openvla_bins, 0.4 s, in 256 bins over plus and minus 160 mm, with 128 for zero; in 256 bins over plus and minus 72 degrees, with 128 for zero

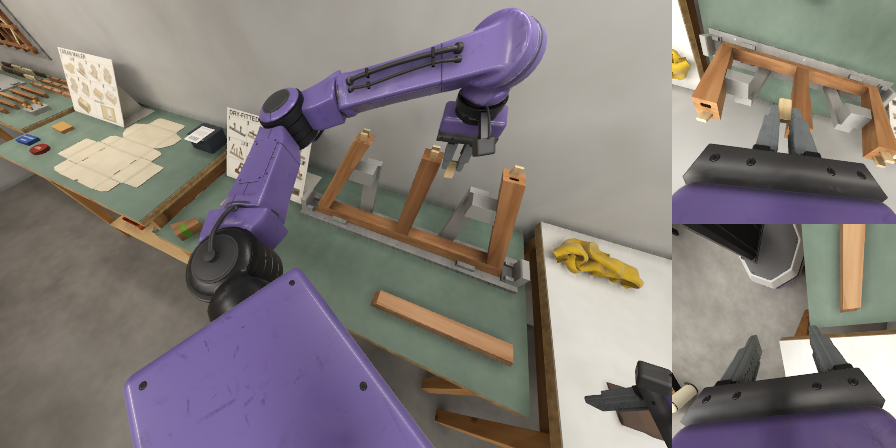R 418 317 340, -23 66 71, 38 -61 69, 68. L 251 -133 478, 17 43 89, -93 -24 29, 18. Base. Head 52 54. Camera 743, 0 -59 -81

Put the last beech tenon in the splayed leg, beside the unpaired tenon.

128 128 128 128 128 128 183 206 123 115 138 127 132 0 128 128 128 128 128
